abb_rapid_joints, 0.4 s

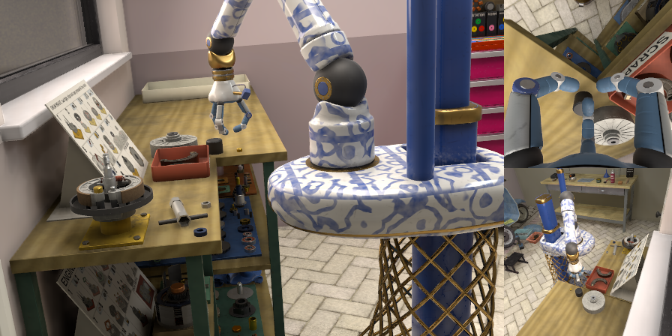R joints 53 28 -6 106 4 47 -69, 296 -376 872, -1 1 -100, 99 13 0, 27, tips 0 -22 133, 18 11 133, -18 11 133. Torso joints 479. Camera 325 1209 1225, -5 -96 -28, -99 8 -7
MoveAbsJ [53.4,27.7,-5.7,106.1,3.8,47.2,-68.6], vmax, fine, tool0;
g_MoveTo 26.8;
Set_thumb [0.0,-21.9,132.5];
Set_index [18.2,11.0,132.7];
Set_middle [-18.2,10.7,132.6];
Set_torso [478.7];

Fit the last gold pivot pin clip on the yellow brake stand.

MoveAbsJ [59.7,37.5,-6.4,98.6,5.3,44.1,-73.5], vmax, fine, tool0;
Set_thumb [0.0,-22.5,132.6];
Set_index [18.3,11.0,132.6];
Set_middle [-18.3,10.4,132.5];
